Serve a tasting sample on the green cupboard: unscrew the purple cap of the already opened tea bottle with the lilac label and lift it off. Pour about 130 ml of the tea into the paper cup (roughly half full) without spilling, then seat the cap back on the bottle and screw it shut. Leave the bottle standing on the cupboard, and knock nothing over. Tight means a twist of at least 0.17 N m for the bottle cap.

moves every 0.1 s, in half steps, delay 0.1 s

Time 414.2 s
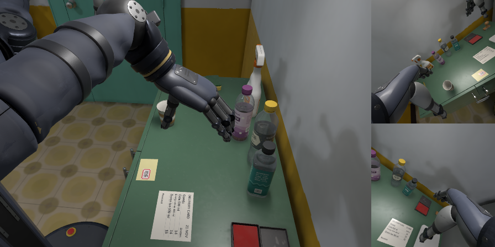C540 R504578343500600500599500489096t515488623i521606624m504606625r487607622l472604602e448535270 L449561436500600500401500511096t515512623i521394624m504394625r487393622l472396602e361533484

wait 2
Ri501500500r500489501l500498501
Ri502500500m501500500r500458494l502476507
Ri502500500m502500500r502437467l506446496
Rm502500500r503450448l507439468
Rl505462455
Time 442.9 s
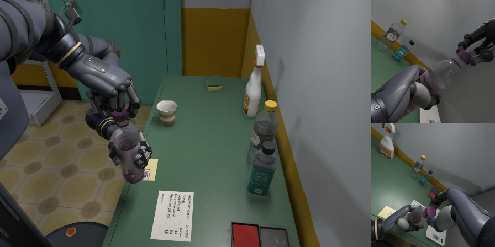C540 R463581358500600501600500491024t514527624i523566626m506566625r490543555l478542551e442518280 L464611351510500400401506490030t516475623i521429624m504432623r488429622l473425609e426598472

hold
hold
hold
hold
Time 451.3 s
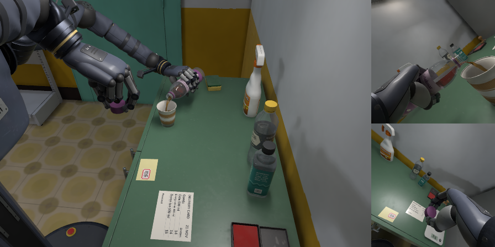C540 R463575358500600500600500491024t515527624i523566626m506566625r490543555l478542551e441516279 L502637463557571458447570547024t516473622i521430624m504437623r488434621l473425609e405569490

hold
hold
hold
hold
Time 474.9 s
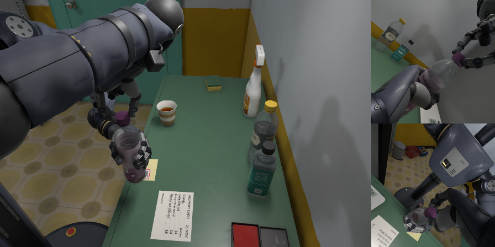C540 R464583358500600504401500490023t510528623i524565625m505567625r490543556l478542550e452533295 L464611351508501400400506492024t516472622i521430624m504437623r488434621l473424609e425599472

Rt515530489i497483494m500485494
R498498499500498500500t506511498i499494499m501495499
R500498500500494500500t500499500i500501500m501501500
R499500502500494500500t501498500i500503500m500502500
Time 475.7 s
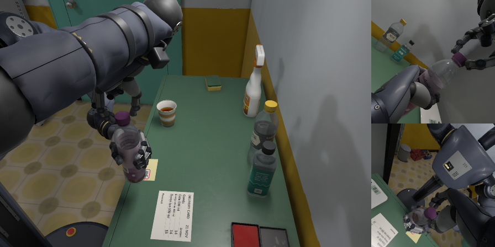C540 R464583358500600504402501480037t510521624i524572626m505574626r490543557l478541551e452533297 L464611351509501400401506491024t516472622i521430624m504437623r488434621l473424609e425599472

R498476499t504483500i500517499m501516499r500498507l501498505
R499464497i500510500r500499504l500499503
R497458494m500503500r500500504 L501500503500498500500
R489462480r500500502l500500502 L513502514501492498500
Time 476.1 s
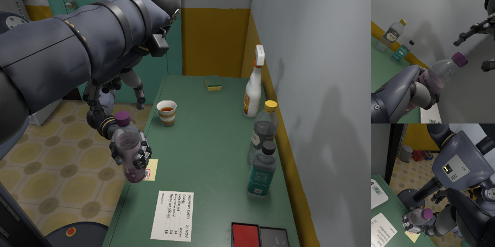C540 R464576358500600505402501479069t514505624i524589625m506589625r490541563l478539556e451530297 L464611351510501400401506490024t516472622i521430624m504437623r488434621l473424609e425599472

R479470465t501500501r500500502 L526506526501486498500
R475476456r500500502 L542508540500478500500
R474484453l501500502 L555506552500472500500
R477488459r500499501 L566504563501468498500
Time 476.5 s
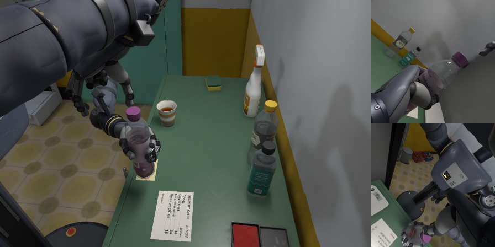C540 R459571349501600505402502479070t515504625i524589626m506589625r490541565l478539558e448526287 L474613360525501403403506475024t516472622i521430624m504437623r488434621l473424609e423598474

R482490471 L571502566501466498500
R490494485 L574498568498464499500
L575496566498464499500
L576494564500464500500e511494497
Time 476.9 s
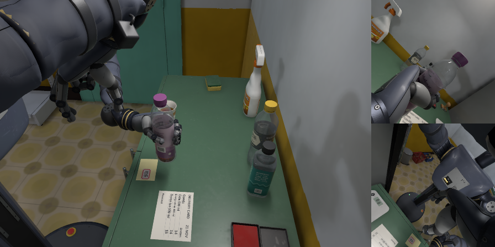C540 R457569345501600505402502479070t515505625i524589626m506589625r490540566l479539559e447525282 L491613375549500413413507451024t516472622i521430624m504437623r488434621l473424609e422597475

L576492564500464500500e515496495
L576492561499464497500e517500491
R498500499 L577492560499464497500
L577494560500464500500
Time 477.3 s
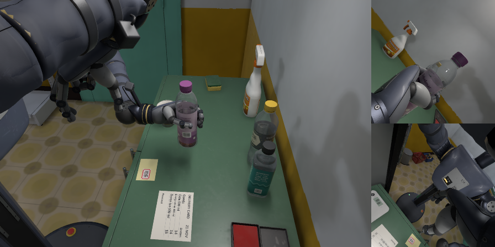C540 R457569345500600504402501479070t515505625i524589626m506589625r490540566l479539559e447525282 L509611389571499429430508429024t516472622i521430624m504437623r488434621l473424609e426596473

L577498560500464500500
L578502561500464500500
L578506558498462499500
L576514557498462499500
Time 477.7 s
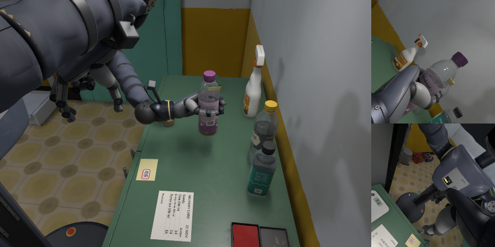C540 R456569345500600504402501479070t515505625i524589626m506589625r490540566l479539559e447525282 L527612403587498451452507413024t516472622i521430624m504437623r488434621l473424609e431600467

L574524556500462500500e536520456
L571534554501462498500e539522448
L565542551501462498500e537526438
L559550545498466499500
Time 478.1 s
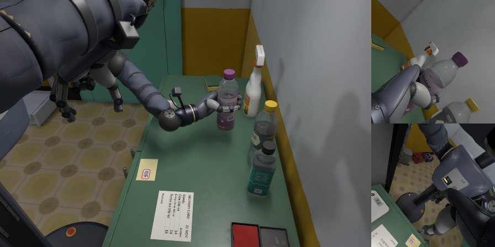C540 R457569345500600504402501479070t515505625i524589626m506589625r490540566l479539559e447525282 L544619417597496478478508403024t516472622i521430624m504437623r488434621l473424609e439605456

L550552538498470499500
L536548530500474500500
L525540521499482502500
L513530510499492502500
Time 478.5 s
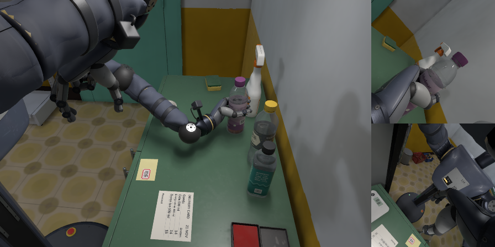C540 R457570345500600504402501479070t515505625i524589626m506589625r490540566l479539559e447525282 L553630424600496496497507400024t516472622i521430624m504437623r488434621l473424609e444610442

L503520502
L498514499
L497510501
L498506499
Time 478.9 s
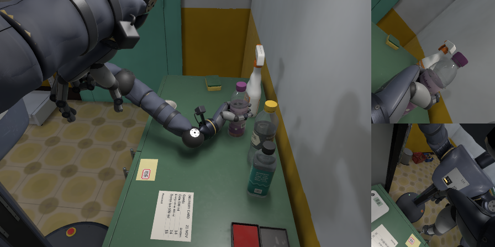C540 R457569345500600504402501479070t515505625i524589626m506589625r490540566l479539559e447525282 L553634425600496497498507400024t516472622i521430624m504437623r488434621l473424609e444612440

hold
hold
hold
L500502500t501489497i499506499l500502500
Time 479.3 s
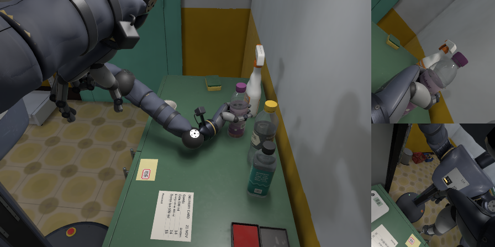C540 R456569345500600504402501479070t515505625i524589626m506589625r490540566l479539559e447525282 L553634425600496497498507400024t516472622i521430624m504437623r488434621l473424609e444612440

Lt500499500i500501500l500500501
Lt500501500i500499500m500498500r500498500l500498500
L498500499t499502500i500498500m500497500r500497500l500497500
Lt499501500i500497500m500495500r500495500l500497500
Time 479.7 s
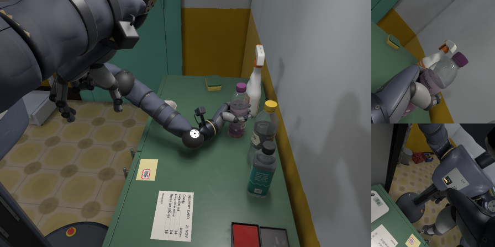C540 R456569345500600504402501479070t515505625i524589626m506589625r490540566l479539559e447525282 L553634425600496497497507400032t516477623i521426624m504435622r488432621l472421609e444612440

Lt499506501i500493501m500488502r500488500l500494500
Lt499518501i500482501m500481502r500484501l499485498
Lt499526500i500475500m500477502r500479500l499483496
Lt499523499i500483499m500483501r500484500l500487495
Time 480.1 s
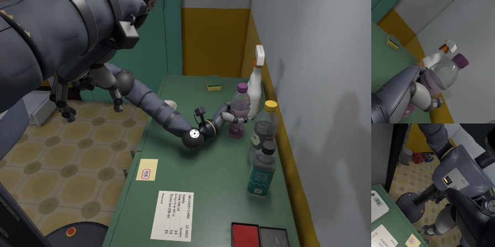C540 R456569345500600504402501479070t515505625i524589626m506589625r490540566l479539559e447525282 L553634425600496497498507400059t515490624i521413626m504419625r488418622l472408608e444612440

Lt500508500i500497500l501497498
Lt500498500i500504500l501502501
Lt500495501m500499500
L491498500t500506500i500497501m500490500r500491500l499493497
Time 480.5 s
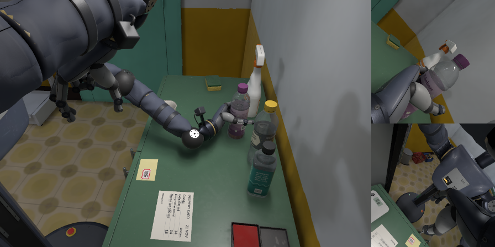C540 R456569345500600504402501479070t515505625i524589626m506589625r490540566l479539559e447525282 L553634425600496497498507400082t515502624i521405625m504407625r488405622l473404607e444612440

L477498501t500511499i500489499m500487500r500488500l499492496e491498520
L460498502l499493496e482500531
L446496502l500496498e474502538
L436494500e468502544
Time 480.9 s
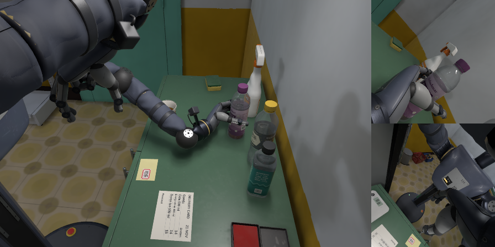C540 R457569345500600504402501479070t515505625i524589626m506589625r490540566l479539559e447525282 L545634425600496497498507400096t515512623i521394624m504394625r488394622l472398603e440612446

L428488501
L428480501
L432470503
L441462503
